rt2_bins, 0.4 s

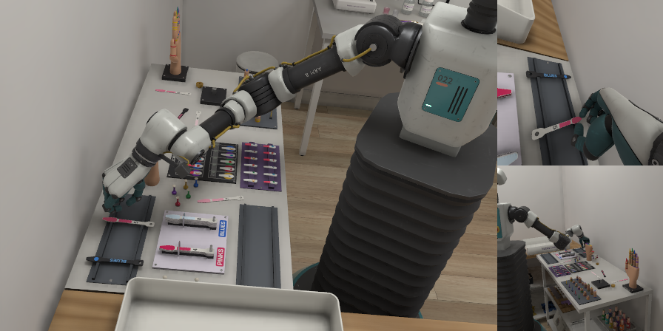R 466 -575 54, -6 -16 -99, 94 -34 0, 4, tips 17 33 106, 18 61 108, 6 43 74, -10 40 66, -21 40 60. Base. Camera 1074 -20 854, -72 -30 -63, -46 88 11

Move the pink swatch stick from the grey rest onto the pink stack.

0 127 137 127 146 125 227 245 128 128 128 128 128 128 128 128 128 128 128 128 128 128 128 128 128 128
